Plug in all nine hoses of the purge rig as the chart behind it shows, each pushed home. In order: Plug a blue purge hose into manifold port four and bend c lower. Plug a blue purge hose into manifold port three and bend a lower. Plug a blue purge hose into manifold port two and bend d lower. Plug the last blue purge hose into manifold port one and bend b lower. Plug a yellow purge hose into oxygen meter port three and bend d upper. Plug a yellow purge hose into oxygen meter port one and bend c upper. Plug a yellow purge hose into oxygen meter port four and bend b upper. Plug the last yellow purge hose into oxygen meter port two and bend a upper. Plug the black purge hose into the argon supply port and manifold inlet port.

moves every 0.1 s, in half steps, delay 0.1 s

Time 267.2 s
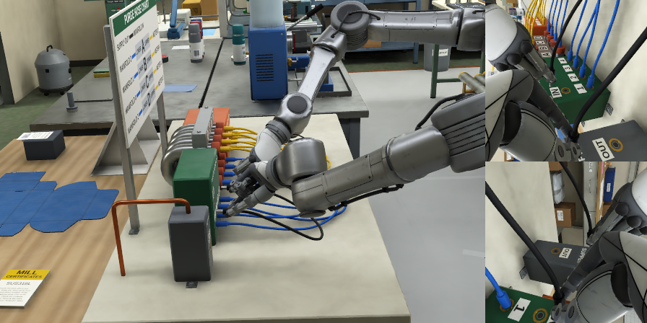C522 R485646573421562505497504400002t516537635i517562636m507549568r489547560e567570659 L485643537422562499498496400002t516462634i517437635m507451567r489453560e580576457

Rt506516495 Lt500487496
R503502503t506516495 L501506501500502500500t500487496
R501508504t506515495 L500524500499502499500t500487496
R498516507500498500500t506515495 L497542497500502497500t500487496
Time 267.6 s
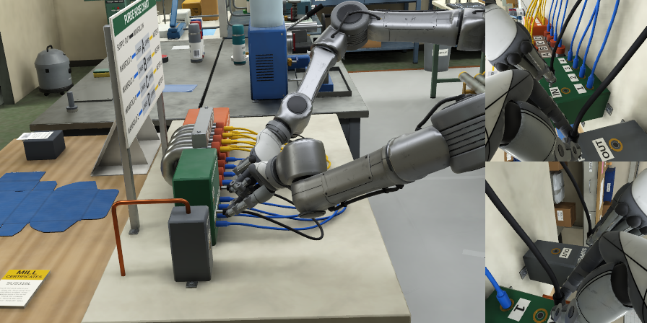C522 R485646573421562505497504400002t516537635i517562636m507549568r489547560e567571659 L485644537422562499497496400002t516462634i517437635m507451567r489453560e580577457

R497524508t506515495 L496558498500502494500t500487496
R497528508499498499500t506516495 L494562497500502494500t500485495i502514495
R496520507t506516495 L494552500499502496500t500486496i502512496
R494514505t506516495 L496536501t500487495
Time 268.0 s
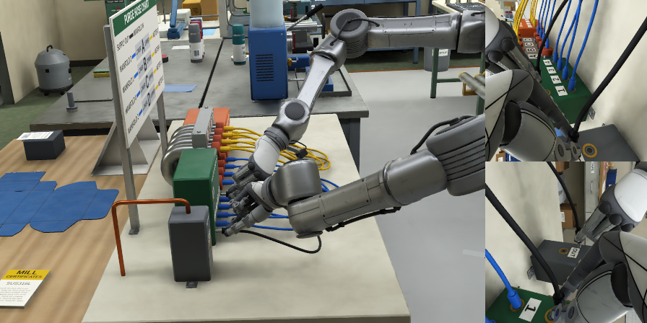C522 R484651574422562504499504400002t516537635i517562636m507549568r489547560e568577661 L483656536424565501496496400002t516462634i517437635m507451567r489453560e580588459

R496508501t506516495 L496522504t500487495
R497504500t506516495 L497512503499500499500t501487496
Rt506516495 Lt500487496
Rt506516495 L501498504500500500500t500487496
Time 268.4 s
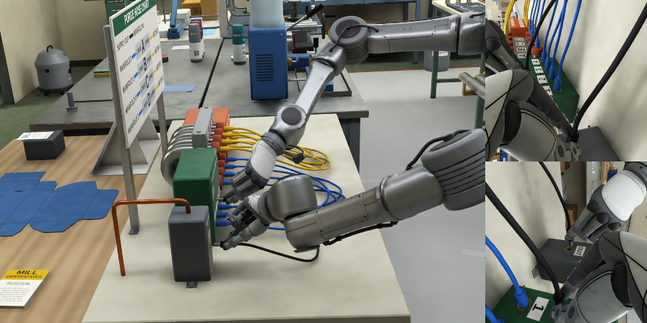C522 R483654574422562503499504400002t516537635i517562636m507549568r489547560e568581660 L482663536425566501495495400002t517462634i518437635m507451567r489453560e579593461

Rt506516495 Lt501487496
Rt506516495 Lt501487496
Rt506516495 L503496500t501487496
Rt506516495 Lt501487496
R503498500t506516495 L503496500t501487496
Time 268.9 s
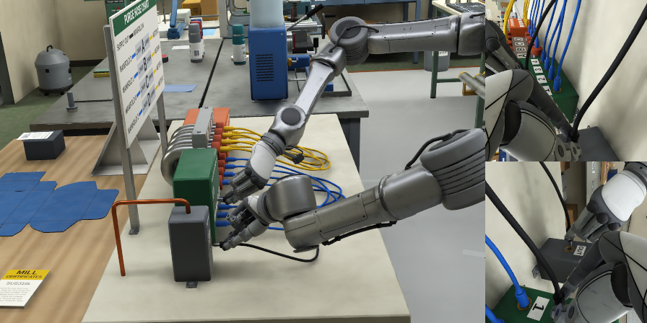C522 R483654574422562503499504400002t516537635i517562636m507549568r489547560e568581660 L482663536425567501495495400002t516462634i518437635m507451567r489453560e579593461

Rt506516495 L503496500t501487496
Rt506516495 Lt501487496
R504496502t506516495 Lt501487496
Rt506516495 Lt501487496
Rt506516495 Lt501487496
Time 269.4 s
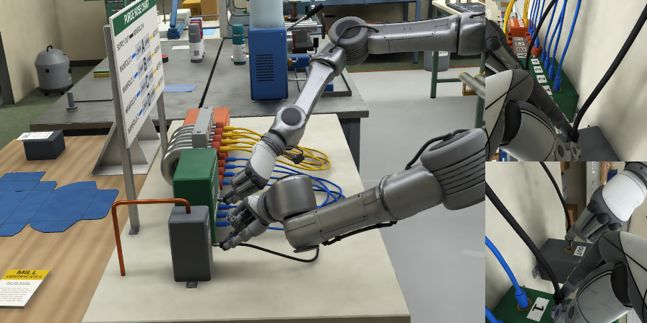C522 R483654574422562503499504400002t516537635i517562636m507549568r489547560e568581660 L482663536425567501495495400002t516462634i518437635m507451567r489453560e579593461

R500500500t506516495 L498498504t501487496
R497502500t506516495 L494500505t501487496
R496502498t506516495 L494500505t501487496
R496500498t506516495 L496498504t501487496
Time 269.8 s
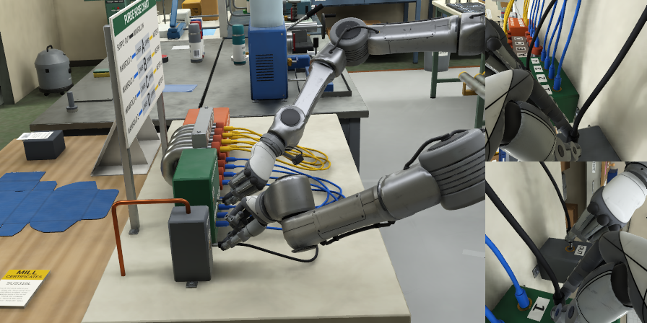C522 R482654574422562503499504400002t516537635i517562636m507549568r489547560e568582660 L481663537425567501495495400002t516462634i518437635m507451567r489453560e578593462

R497498500t506516495 L498498504t501486496
R497496500t506516495 L498498504t501486496
Rt506516495 Lt501487496
R499498501t506515495 L499498501t501487496
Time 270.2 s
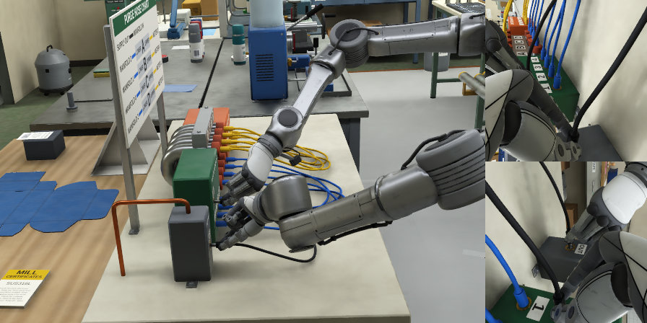C522 R481655573422562503499504400002t516537635i517562636m507549568r489547560e567583659 L480663537425567501495495400002t517462634i518437635m507451567r489453560e578594463

R497498503t506515495 L497498500t501487496
R497496503t506516495 L496498501t501487496
Rt506516495 Lt501485495i502514495
Rt506515495 Lt501482493i502517493
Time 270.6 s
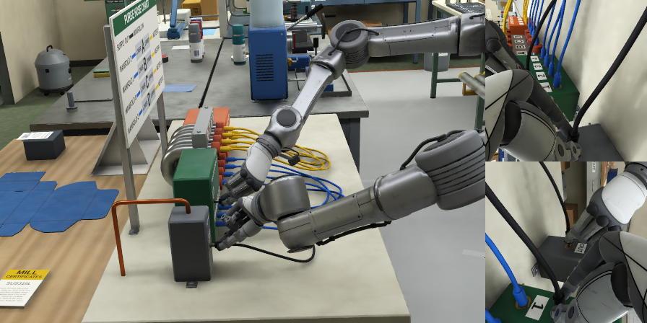C522 R480654573422562503499504400002t516537635i517562636m507549568r489547560e567583658 L479663537425567501495495400001t517462634i518437635m507451567r489453560e577594464

Rt506515496 Lt502479492i503520492
Rt506515496 Lt502476490i504522490
R500498503t506520494i504480492 Lt503472488i505526488
R497498503t506524492i504477490 L497498500t503471487i505527487
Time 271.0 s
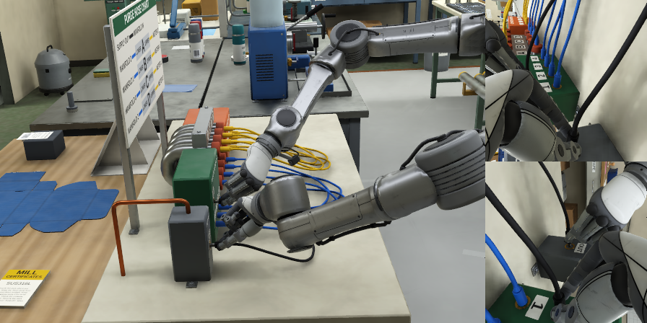C522 R480654574422562503499504400002t516537635i518561636m507549568r489547560e567583658 L479663537425567501495495400001t517461634i517437635m507451567r489453560e577594464

R494498503t507526490i505473488 L494498500t503471487
R493498501t507529488i503470485 L492498500t503471487
R492498500t507531486i503467483 L489498500t503472487
R490500501t507532486i506468484 L489498500t503472487
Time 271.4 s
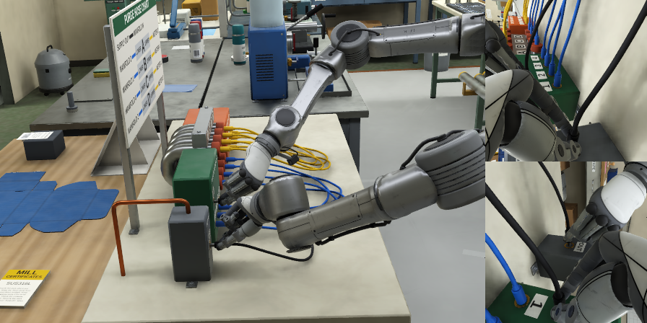C522 R479654573422562503499504400001t516538635i517561636m507549568r489547560e567584658 L478663537425567501495495400000t517461634i518437635m507451567r489453560e577595464

R490500501500500500500t507531486i506469484 L489500503t503472487
R490500501t507531486 Lt503472488i504528487
L494498500t503472488
Lt503472488
